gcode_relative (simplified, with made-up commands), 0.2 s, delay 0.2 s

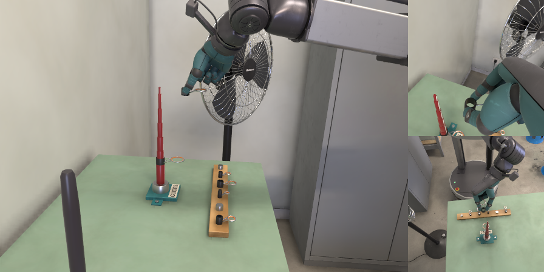R 786 201 263, 49 11 -86, 21 -98 0, 0, tips 16 33 122, 16 61 122, 7 32 70, -8 29 64, -17 31 56. Camera 561 912 404, 24 -92 -32, -96 -26 3

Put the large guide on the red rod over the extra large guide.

G91 G1 X11.8 Y3.2 Z6.0
